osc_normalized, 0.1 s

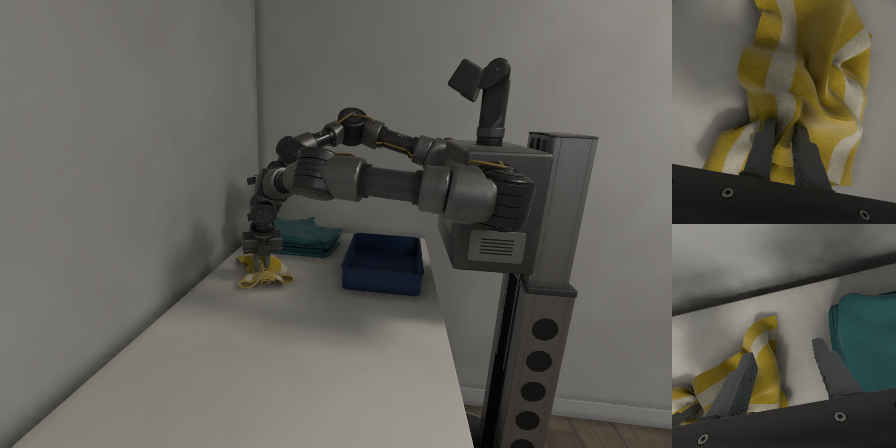R 722 -191 117, 42 0 -91, 1 -100 0, 56. L 654 -37 39, 13 -28 -95, -90 -43 0, 19. Base. Camera 283 1055 503, 13 -95 -27, -99 -14 3

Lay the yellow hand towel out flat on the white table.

[0.000, 0.000, 0.000, 0.000, 0.000, 0.000, -0.02, 0.000, 0.000, 0.000, 0.000, 0.000, 0.000, 0.76, 0.000, 0.000, 0.000]
